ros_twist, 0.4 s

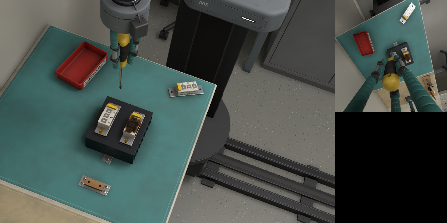R 458 -145 1077, -1 0 -100, -34 94 1, 29. Base. Camera 1113 77 1915, -55 -7 -83, -33 93 14

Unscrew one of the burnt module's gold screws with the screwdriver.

twist: {linear: {x: 0.014, y: 0.042, z: -0.004}, angular: {x: -0.01, y: -0.01, z: -1.79}}
gripper: {position: 0.020}
cmd_vel: {linear: {x: 0.000, y: 0.000}, angular: {z: 0.000}}
